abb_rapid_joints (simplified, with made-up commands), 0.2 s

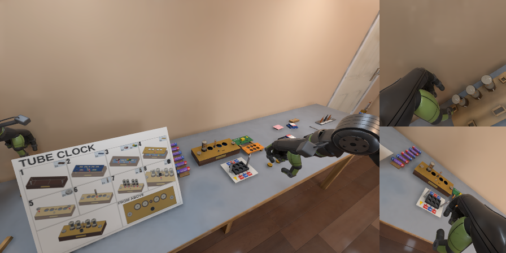R joints 90 59 -74 113 81 -72 25, 480 -196 977, -1 -1 -100, 86 51 -1, 17, tips 17 24 106, 17 70 108, 6 44 74, -10 41 66, -22 39 60. L joints 83 93 -72 67 78 -65 11, 383 736 951, -2 0 -100, -80 -60 2, 25, tips 15 -19 125, 15 -74 125, 7 -44 74, -10 -40 66, -22 -39 60. Torso joints 336. Base. Camera 109 21 1328, 84 18 -52, 21 -98 0
T_ROB_R: MoveAbsJ [89.6,58.9,-73.7,113.1,81.1,-71.7,24.9], v10, fine, tool0;
T_ROB_R: g_MoveTo 17.2;
T_ROB_R: Set_thumb [17.2,24.5,106.4];
T_ROB_R: Set_index [16.8,69.8,108.1];
T_ROB_R: Set_middle [6.4,43.6,73.8];
T_ROB_R: Set_ring [-10.3,40.5,66.2];
T_ROB_R: Set_little [-21.7,38.6,59.8];
T_ROB_L: MoveAbsJ [83.0,92.7,-72.0,66.6,78.4,-64.8,11.1], v10, fine, tool0;
T_ROB_L: g_MoveTo 24.6;
T_ROB_L: Set_thumb [15.1,-19.3,124.7];
T_ROB_L: Set_index [15.4,-74.1,125.0];
T_ROB_L: Set_middle [6.5,-43.6,73.7];
T_ROB_L: Set_ring [-9.8,-40.4,66.0];
T_ROB_L: Set_little [-21.5,-38.7,60.0];
Set_torso [335.6];
Set_base [0.0,0.0,0.0];

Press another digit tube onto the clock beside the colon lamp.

T_ROB_R: g_MoveTo 17.6;
T_ROB_R: Set_thumb [17.1,23.9,106.6];
T_ROB_R: Set_index [16.6,69.6,108.0];
T_ROB_R: Set_middle [6.4,44.0,73.1];
T_ROB_R: Set_ring [-10.4,40.6,66.2];
T_ROB_R: Set_little [-21.4,38.6,59.9];
T_ROB_L: MoveAbsJ [82.9,92.8,-72.1,67.1,78.2,-64.8,11.8], v20, fine, tool0;
T_ROB_L: g_MoveTo 25.0;
T_ROB_L: Set_thumb [15.0,-19.3,124.7];
T_ROB_L: Set_index [15.6,-74.0,125.0];
T_ROB_L: Set_middle [6.5,-43.5,73.0];
T_ROB_L: Set_ring [-9.9,-40.4,65.7];
T_ROB_L: Set_little [-21.3,-38.7,60.0];
Set_base [0.0,-0.1,0.0];
